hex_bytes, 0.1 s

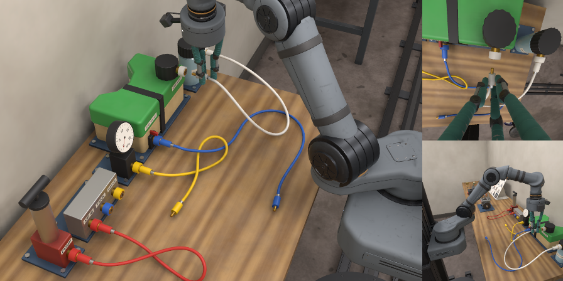R -3 833 1055, 5 99 14, -44 -10 89, 20. Base. Camera 989, 1 71 70, 100 -1 0

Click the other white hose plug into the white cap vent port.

82782980780F80A857E82800800800
